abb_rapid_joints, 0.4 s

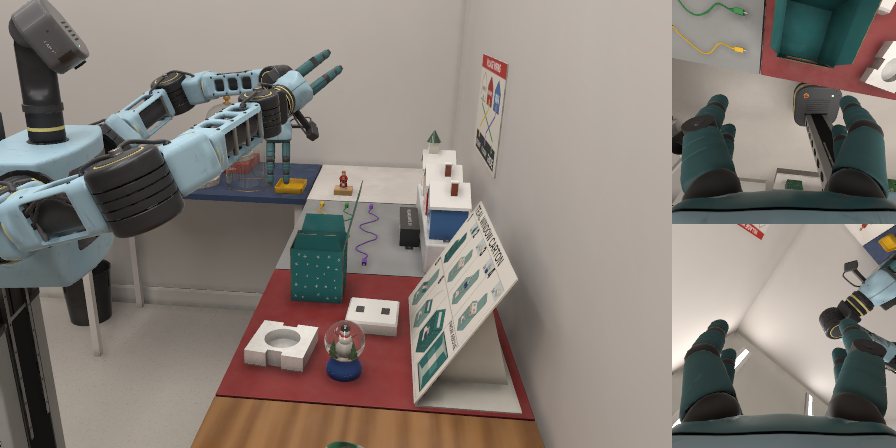R joints 112 35 -91 102 18 0 -38, 517 102 1338, 37 92 13, -69 37 -63, 112, tips 19 -66 131, 19 66 131, -19 66 131, -19 -66 131. L joints 135 62 -119 99 111 -98 123, 456 328 1099, 0 0 -100, 0 -100 0, 112, tips 19 66 131, 19 -66 131, -19 -66 131, -19 66 131. Torso joints 684. Base. Camera 481 -1045 1466, 8 94 -34, 100 -8 2
T_ROB_R: MoveAbsJ [112.1,34.9,-91.2,101.6,18.3,0.1,-37.5], vmax, fine, tool0;
T_ROB_R: g_MoveTo 111.7;
T_ROB_R: Set_thumb [18.6,-66.0,131.1];
T_ROB_R: Set_index [18.6,65.8,131.2];
T_ROB_R: Set_middle [-18.6,65.9,131.1];
T_ROB_R: Set_ring [-18.6,-66.0,131.1];
T_ROB_L: MoveAbsJ [134.8,62.1,-119.5,98.6,111.1,-98.1,122.8], vmax, fine, tool0;
T_ROB_L: g_MoveTo 111.7;
T_ROB_L: Set_thumb [18.6,66.1,131.0];
T_ROB_L: Set_index [18.6,-66.1,131.0];
T_ROB_L: Set_middle [-18.6,-66.1,131.0];
T_ROB_L: Set_ring [-18.6,66.1,131.0];
Set_torso [683.9];
Set_base [0.0,0.0,0.0];

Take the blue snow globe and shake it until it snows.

T_ROB_R: MoveAbsJ [113.0,35.6,-93.4,100.5,-4.7,27.0,-44.8], vmax, fine, tool0;
T_ROB_R: Set_thumb [18.6,-65.8,131.2];
T_ROB_R: Set_index [18.6,65.7,131.2];
T_ROB_R: Set_middle [-18.6,65.7,131.2];
T_ROB_R: Set_ring [-18.6,-65.7,131.2];
T_ROB_L: MoveAbsJ [134.8,62.0,-119.4,98.5,111.1,-98.2,122.8], vmax, fine, tool0;
